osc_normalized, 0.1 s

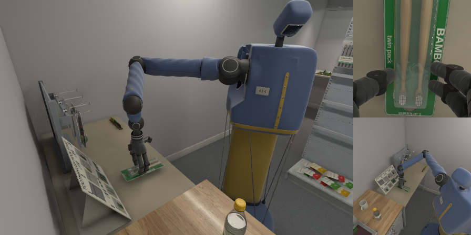R 488 -647 888, 1 -1 -100, 62 78 0, 51, tips 0 -37 176, 15 37 178, -15 37 178. Base. Camera 1246 -245 1582, -87 -23 -43, -26 96 2

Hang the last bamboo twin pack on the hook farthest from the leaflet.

[-0.082, -0.070, 0.072, -0.028, -0.051, 0.000, 0.53, 0.000, 0.000, 0.000, 0.000, 0.000, 0.000, 0.000, 0.000, 0.000, 0.000, 0.000, 0.000]
